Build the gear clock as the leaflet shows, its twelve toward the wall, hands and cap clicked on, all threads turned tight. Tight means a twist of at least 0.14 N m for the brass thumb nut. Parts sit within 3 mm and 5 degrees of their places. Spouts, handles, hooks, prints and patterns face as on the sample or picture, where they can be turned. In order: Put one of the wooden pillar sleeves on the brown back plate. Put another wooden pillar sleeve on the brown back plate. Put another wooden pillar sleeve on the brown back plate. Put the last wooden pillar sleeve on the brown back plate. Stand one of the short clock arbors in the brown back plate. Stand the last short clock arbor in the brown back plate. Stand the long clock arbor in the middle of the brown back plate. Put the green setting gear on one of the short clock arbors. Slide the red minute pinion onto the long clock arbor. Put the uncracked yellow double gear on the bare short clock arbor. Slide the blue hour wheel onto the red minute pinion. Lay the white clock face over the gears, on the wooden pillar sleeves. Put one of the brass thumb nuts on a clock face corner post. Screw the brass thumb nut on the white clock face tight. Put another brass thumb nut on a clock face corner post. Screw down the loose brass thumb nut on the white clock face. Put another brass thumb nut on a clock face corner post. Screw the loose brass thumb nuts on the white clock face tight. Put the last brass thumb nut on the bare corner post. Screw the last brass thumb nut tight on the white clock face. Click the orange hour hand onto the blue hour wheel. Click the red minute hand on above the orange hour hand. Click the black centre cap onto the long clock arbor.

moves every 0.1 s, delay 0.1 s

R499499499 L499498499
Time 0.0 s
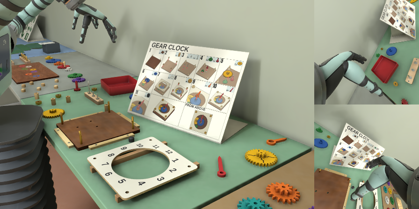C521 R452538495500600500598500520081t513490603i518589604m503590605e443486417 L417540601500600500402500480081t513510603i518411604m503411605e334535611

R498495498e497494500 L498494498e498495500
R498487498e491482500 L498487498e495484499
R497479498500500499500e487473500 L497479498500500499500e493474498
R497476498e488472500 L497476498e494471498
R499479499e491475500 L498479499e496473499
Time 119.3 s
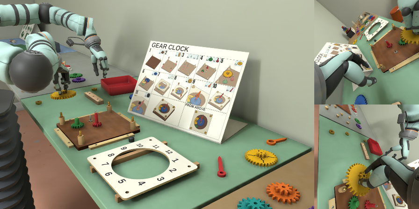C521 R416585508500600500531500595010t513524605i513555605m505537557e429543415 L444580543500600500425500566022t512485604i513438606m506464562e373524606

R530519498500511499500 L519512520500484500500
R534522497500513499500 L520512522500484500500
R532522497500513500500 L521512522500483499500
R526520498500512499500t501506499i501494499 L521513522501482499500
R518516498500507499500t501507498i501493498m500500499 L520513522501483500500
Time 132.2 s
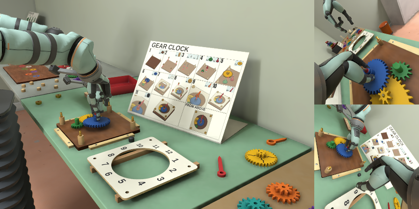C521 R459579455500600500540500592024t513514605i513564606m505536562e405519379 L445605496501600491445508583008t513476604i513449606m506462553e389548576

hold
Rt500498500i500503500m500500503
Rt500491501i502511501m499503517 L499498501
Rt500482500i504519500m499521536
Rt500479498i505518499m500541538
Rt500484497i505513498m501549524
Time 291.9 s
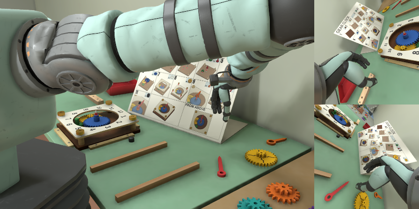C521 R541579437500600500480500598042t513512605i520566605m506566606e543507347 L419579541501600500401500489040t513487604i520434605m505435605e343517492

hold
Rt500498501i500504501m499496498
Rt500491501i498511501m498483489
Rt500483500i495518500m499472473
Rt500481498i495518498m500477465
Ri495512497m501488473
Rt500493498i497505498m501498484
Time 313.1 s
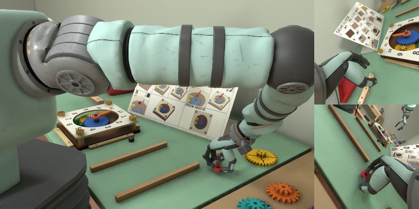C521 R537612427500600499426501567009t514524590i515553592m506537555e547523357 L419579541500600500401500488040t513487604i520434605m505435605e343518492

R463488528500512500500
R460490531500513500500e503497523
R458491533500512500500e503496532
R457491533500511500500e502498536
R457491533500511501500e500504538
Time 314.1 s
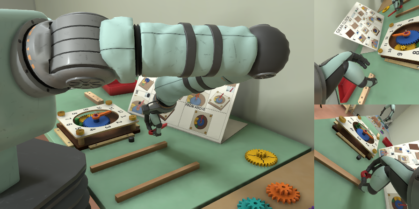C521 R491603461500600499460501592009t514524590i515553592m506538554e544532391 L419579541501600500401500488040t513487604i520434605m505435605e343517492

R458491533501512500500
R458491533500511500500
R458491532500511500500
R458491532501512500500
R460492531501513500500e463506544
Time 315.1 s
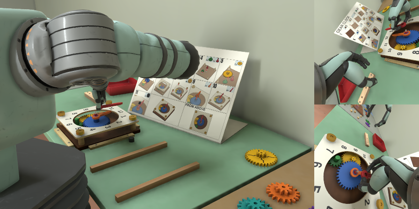C521 R447596494500600499500501600009t515523590i515553591m506538554e510542432 L419579541501600500401501488040t513487604i520434605m505435605e343517492

R494503504
R499500500
hold
hold
hold
hold
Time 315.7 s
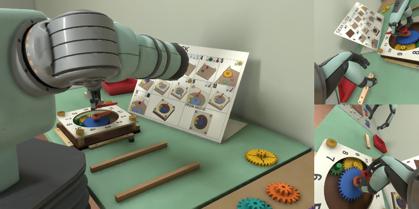C521 R445598497500600500500500600009t515523590i515553591m506538554e508543433 L419579541501600500401501488040t513487604i520434605m505435605e343517492

R501499498
R502499497
hold
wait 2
R501500500501497498500
R502502500501494496500
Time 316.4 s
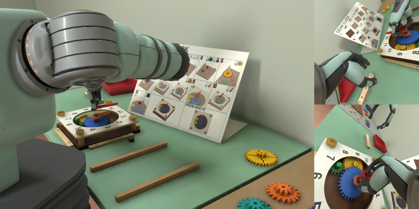C521 R445598496500600500499500600009t515523590i515553591m506538554e508543433 L419579541501600500401501489040t513487604i520434605m505435605e343517492

R502502499501495497500
R501501498
R500503498
R500506498
R501509498
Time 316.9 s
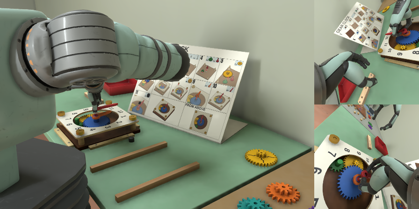C521 R446600496504600501494499600009t515524589i515553591m506538554e508544433 L419579541501600500401501489040t513487604i520434605m505435605e343517492

R501511499
R501510499t499499503i500494498
Rt500499504i500494499
hold
hold
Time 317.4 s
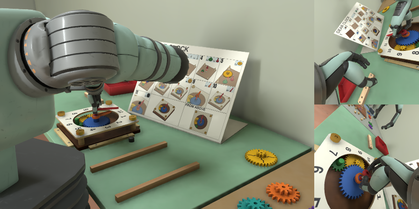C521 R445601496503600501493499600007t514527585i514555592m506538554e508545433 L419579541501600500401501488040t513487604i520434605m505435605e344518492

hold
R501504498
R501501498
R501498498
R501496498
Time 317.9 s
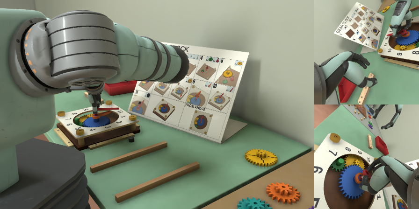C521 R446601496503600501494499600007t514527587i514555593m506538554e508544433 L419579541501600500401501488040t513487604i520434605m505435605e344518492

R501494498
R500494498t500501500i501495497
R500495498
hold
Ri501497499
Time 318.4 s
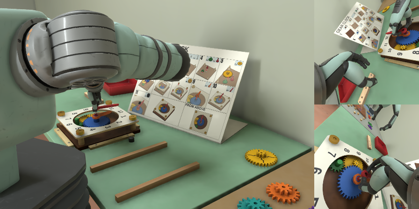C521 R446599496504600501494499600009t515524590i515553592m506538554e509543433 L419579541501600500401501489040t513487604i520434605m505435605e343517492

R501498499
hold
hold
R500498496504496497500
R500498494508492496500
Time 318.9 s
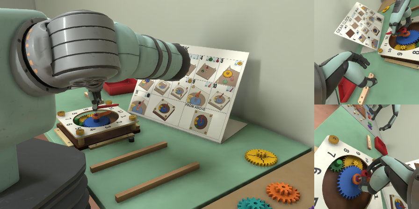C521 R446598496504600502493498600009t515525590i515554592m506538554e509543433 L419579541501600500401501488040t513487604i520434605m505435605e343517492

R501499494506494497500
R501500494503498499500
R501501496
R500501498e500498501
R500502499
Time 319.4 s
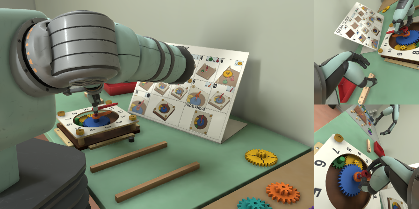C521 R446599495507599510486491599009t515525590i515554592m506538554e511545431 L419579541501600500401501488040t513487604i520434605m505435605e343517492

R500502499
R500502499
R500502499
R500501500
R500500502
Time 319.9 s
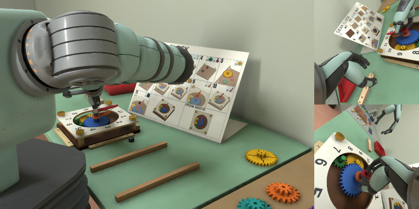C521 R446601495507599510486491599009t515525590i515554592m506538554e510545431 L419579541501600500401501488040t513487604i520434605m505435605e343517492

R500499503
R500498502
R500498501
hold
hold
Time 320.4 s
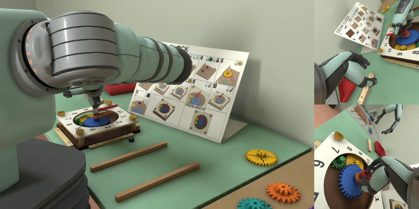C521 R446601496507599510486491599009t515525590i515554592m506538554e510545432 L419579541501600500401501488040t513487604i520434605m505435605e343517492

hold
R501499497500501500500
hold
R500499497501501500500
R500500498
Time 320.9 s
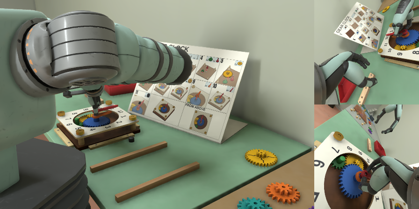C521 R446601496507599510487491599009t515525590i515554592m506538554e510545432 L419579541501600500401501488040t513487604i520434605m505435605e343517492

R500501499
R501502499
R501502498
R501502498
R500501499
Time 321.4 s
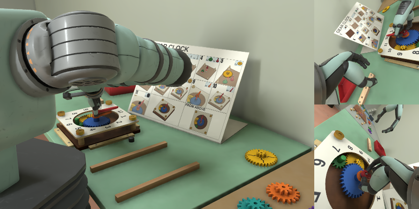C521 R446603496507599511487490599009t515525590i515554592m506538554e510546431 L419579541501600500401501488040t513487604i520434605m505435605e343517492

R500500499
hold
hold
R501499498501499500500i500497499
R501499498503499500500t500501500i500499500
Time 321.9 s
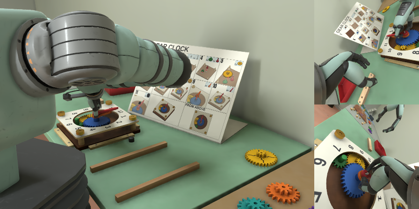C521 R446603496507599511487490599009t515525590i515554592m506538554e510547431 L419579541501600500401501488040t513487604i520434605m505435605e343517492

Rt500499500i500501500
Rt500498500i500501500
R500499499t500497500i500502499
R500498499499500501500i500502500
R500496499496500502500t499495500i499506500m500500501
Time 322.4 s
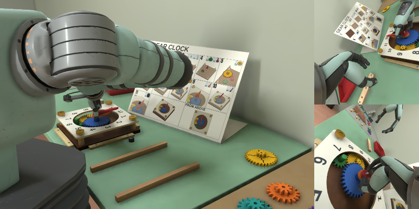C521 R446603496507599513486488598012t515522590i515556592m506538554e510547431 L419579541501600500401501488040t513487604i520434605m505435605e343517492

R500493499494500504500i499504500m500499504
R499491499492500505500t499498501m500500505
R499491499492499504500m500500505
R499494499495499503500t500500501m500500504
hold
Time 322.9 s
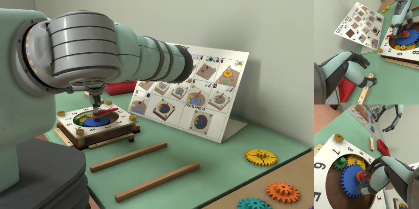C521 R445600496501600500486500599018t514519591i514560592m506537560e510543432 L419579541501600500401501489040t513487604i520434605m505435605e343517492

R501498499
Rm500500501
Rt500503500i500497500
R500499499t501509500i501491500
R501500499t500505499i500497499
Rt501509497i502491496m500500498
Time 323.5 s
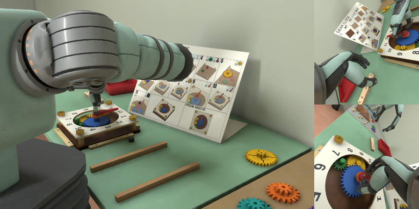C521 R445600496500600500486500599010t514523591i514555592m506537562e510543432 L419579541501600500401501488040t513487604i520434605m505435605e343517492

Rt500500499i500496500m499500500
Rt500499501i500496501m500500501
Rt500499502
Rt500502501
Rt500503500
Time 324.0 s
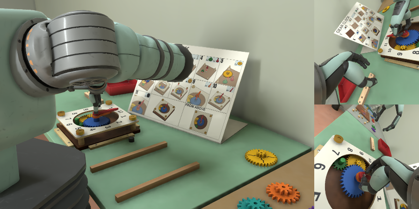C521 R446601496500600500486500599005t514526591i515550592m506537562e510543432 L419579541501600500401501488040t513487604i520434605m505435605e343517492

Rt501509495i502491495m500500498
Rt500502500i500499500m499500500
R500500498t501504498i501496498m500500499
R500501498t500498502i499504502m500500501
R500505499
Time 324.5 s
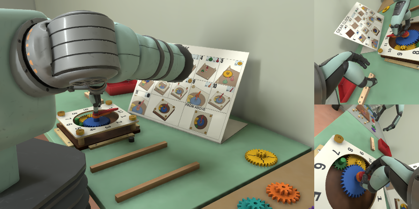C521 R445601496500600500486500599000t515531589i516546590m505537562e510543432 L419579541501600500401501488040t513487604i520434605m505435605e343517492

R500509499i499504502
R501511498t499497502
R501513498i499503502
R501514499i499503503
R502512499t500497503i499503503
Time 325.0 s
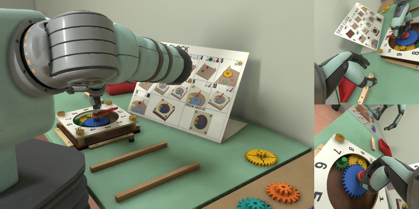C521 R445602496499600501486499599000t515531588i516548589m505537562e510545431 L419578541501600500401501488040t513487604i520434605m505435605e344517492

R502505499t501503501i500497501m500500498
R501498499t501509497i501492498m500500497
R500497499t502514494i502488495
Rt502510495i502492496m500500497
Rt501508497i501493497
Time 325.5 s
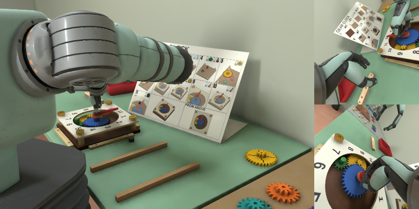C521 R445602496500600500486500599000t515533589i517547590m505537559e510544432 L419579542501600500401501489040t513487604i520434605m505435605e343517492

Rt500505498i499495498m500500497
Rt500503499i498497499
Rt501501499i500498499m500500497
R501499499t500499500i500501500
Rt499500500i499500500m500500501
R501500499
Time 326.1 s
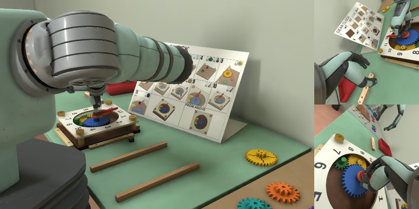C521 R445602496500600500486500599000t515532589i516547590m506537555e510544432 L419579541501600500401501488040t513487604i520434605m505435605e343517492

Rt500499500i500501500
Rt500498500i500502500
Rt500497500i499503500
R500498499t500493501i499507501m500500501
R500491498t499488501i498512501m500499503e500492503
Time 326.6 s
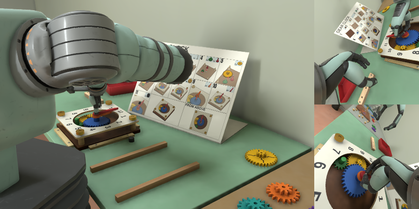C521 R446602496500600500486500599000t514530589i515549590m506537557e510544432 L419579541501600500401501488040t513487604i520434605m505435605e343517492

R500482498t500488501i499511501m500500504
R500481498t500494501i499505501m500500504
R501484499
R501491499i500499500
R500496499i500499500
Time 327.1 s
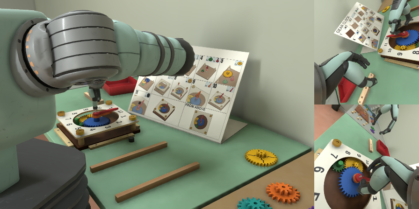C521 R446595496500600500486500599017t514519590i514560592m506536562e511539433 L419579541501600500401501489040t513487604i520434605m505435605e343517492

hold
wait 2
Rt500499503i499503504
Rt500491510i498512511
Rt501479513i498523512
Rt501475510i500522508
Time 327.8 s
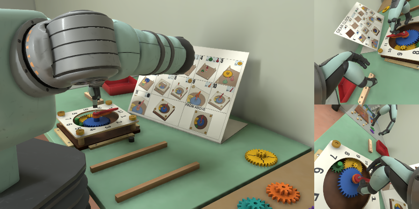C521 R445595496500600500486500599026t514514597i512568600m505536562e511539433 L419579541501600500401501488040t513487604i520434605m505435605e343517492

Rt499480503i501516501
Ri501507499
Rt498495499
hold
hold
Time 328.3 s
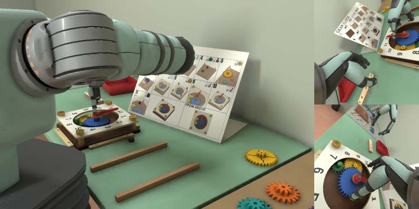C521 R445595496500600500486500599060t513489603i513587604m505536562e511539433 L419579541501600500401501488040t513487604i520434605m505435605e343517492

hold
R502499497500501500500t500501500i500499500
R510499491501506500500t500506501i500494501
R518500485501512500500t500511501i500489501
R522500481500515500500t500515501i500490500
R524500480499516500500t500513500
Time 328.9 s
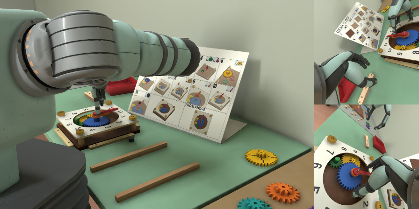C521 R452595491500600500502500600043t513500605i513575606m505536562e516540429 L419579541501600500401501489040t513487604i520434605m505435605e343517492

R525500480500516499500t500512500i500494499
R524501479500516499500t500513500i500491500
R523501480500516500500t500505500i500490500
R522501482500516500500t500503500i500496500
R519502484499517500500t500502500i500496500e506498494
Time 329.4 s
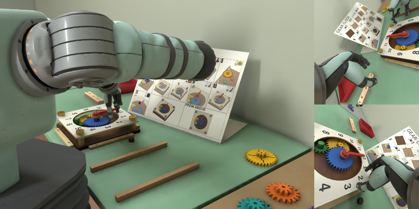C521 R465596481500600501532499595024t513514605i513564606m505536562e523540423 L419579541501600500401501488040t513487604i520434605m505435605e343517492

R517503486499517500500t500503500e503498497
R516505486500515499500t500501500i500496499
R516508486500513499500t501506499i501492498m500500498
R516514486500508500500t500501500i500500499m500500501
R515520487i500502500m500500501
